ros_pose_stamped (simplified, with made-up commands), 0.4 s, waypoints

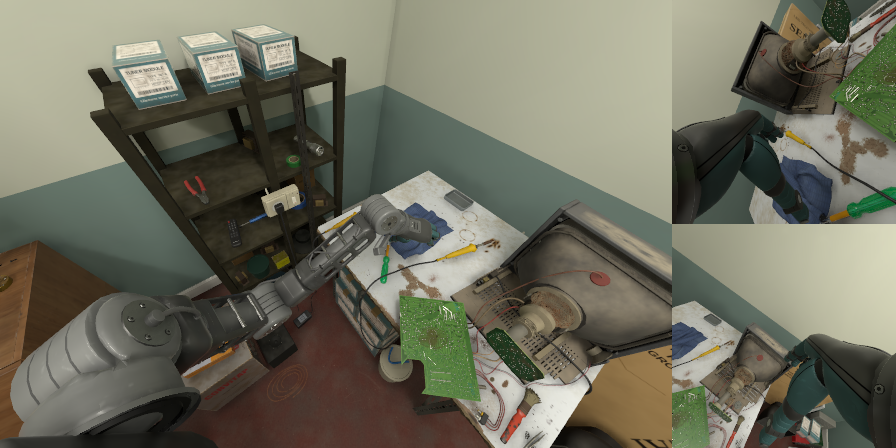R 586 -112 1385, 0 0 -100, 100 0 0, 96, tips 15 -12 123, 21 106 124, 4 106 125, -13 107 122. L 635 281 962, 33 26 -91, -74 67 -7, 96, tips 15 12 123, 21 -106 124, 4 -106 125, -13 -107 122. Base. Head 55 50. Camera 204 63 1550, 37 53 -77, 82 -57 0
right_pose: {position: {x: 0.5864, y: -0.1118, z: 1.3851}, orientation: {x: -0.707, y: -0.707, z: 0.000, w: 0.000}}
right_gripper: {position: 0.0960}
right_thumb: {thumb_x: 0.0149, thumb_y: -0.0120, thumb_z: 0.1231}
right_index: {index_x: 0.0211, index_y: 0.1056, index_z: 0.1242}
right_middle: {middle_x: 0.0039, middle_y: 0.1063, middle_z: 0.1253}
right_ring: {ring_x: -0.0125, ring_y: 0.1067, ring_z: 0.1216}
left_pose: {position: {x: 0.6355, y: 0.2814, z: 0.9621}, orientation: {x: -0.401, y: 0.890, z: 0.054, w: 0.209}}
left_gripper: {position: 0.0960}
left_thumb: {thumb_x: 0.0150, thumb_y: 0.0120, thumb_z: 0.1231}
left_index: {index_x: 0.0211, index_y: -0.1057, index_z: 0.1242}
left_middle: {middle_x: 0.0040, middle_y: -0.1062, middle_z: 0.1253}
left_ring: {ring_x: -0.0126, ring_y: -0.1069, ring_z: 0.1215}
base: {forward: 0.0000, left: 0.0000, turn_left: 0.000}
head: {pan: 0.959, tilt: 0.874}

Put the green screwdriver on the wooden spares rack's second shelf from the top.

left_pose: {position: {x: 0.5957, y: 0.3137, z: 0.8917}, orientation: {x: -0.332, y: 0.893, z: 0.104, w: 0.286}}
base: {forward: 0.0000, left: 0.0002, turn_left: 0.000}
